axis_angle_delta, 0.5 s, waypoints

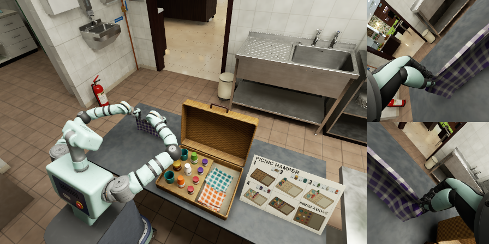R 649 -107 949, 0 0 -100, 100 1 0, 0, tips 13 32 105, 19 41 105, 4 40 105. L 645 107 949, 0 0 -100, -100 -2 0, 0, tips 12 -33 105, 18 -44 106, 4 -44 106. Base. Camera -125 -732 1944, 62 36 -70, 47 -88 -5

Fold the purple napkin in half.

right position: -0.5 0.0 -0.1; rotation: -0.08 1.00 0.03 0.3; thumb: 0.2 2.3 -1.0; index: -0.3 -1.5 -0.7; middle: 0.0 -0.7 -0.4
left position: -0.6 0.0 -0.1; rotation: -0.07 0.99 -0.10 0.3; gripper: 0.0; thumb: 0.3 -2.5 -1.1; index: -0.2 1.5 -0.7; middle: 0.0 0.8 -0.4
base: 0.0 0.0 0.0
